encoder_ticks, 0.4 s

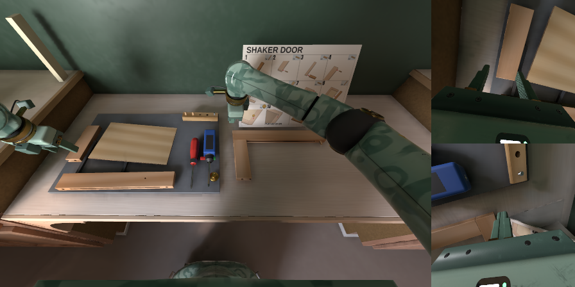R joints 83 11 -75 66 91 -102 -7, 635 -63 826, 21 1 -98, 98 0 21, 0. L joints 91 83 -95 97 102 -71 -144, 492 506 830, 26 0 -97, 0 -100 0, 58. Torso joints 244. Base. Head 0 53. Camera 181 0 1270, 60 0 -80, 0 -100 0
2992,2175,1199,2796,3083,888,1972,0,3089,2988,970,3149,3209,1238,407,58,244,0,0,2048,2048,2649

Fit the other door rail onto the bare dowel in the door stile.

2992,2173,1199,2791,3082,889,1970,0,3042,2946,954,3124,3159,1307,416,58,244,0,0,2048,2047,2649
